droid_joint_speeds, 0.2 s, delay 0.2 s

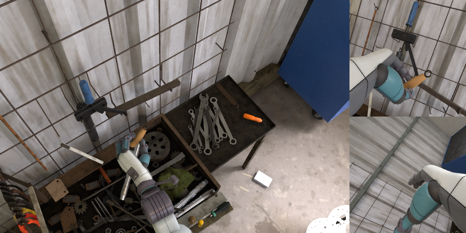R joints 77 37 -25 135 -140 65 -55, 645 -29 833, 32 95 -1, 95 -32 -3, 119, tips 21 -14 152, 30 130 154, 6 130 155. L joints 12 -3 40 128 4 -32 54, 536 572 361, 90 10 -43, -11 -89 -44, 18, tips 20 -37 153, 29 -76 154, 5 -76 154. Torso joints 476. Camera 60 396 1495, 46 5 -89, 16 -99 3

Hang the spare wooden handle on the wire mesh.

[0.00, 0.00, 0.00, 0.00, 0.00, 0.00, 0.00, 0.00, 0.000, 0.000, 0.000, 0.000, 0.000, 0.000, 0.000, 0.000, 0.000, 0.13, -0.03, 0.16, 0.02, -0.53, -0.23, 0.80, 0.97, 0.000, 0.000, 0.000, 0.000, 0.000, 0.000, 0.000, 0.000, 0.000, 0.000]
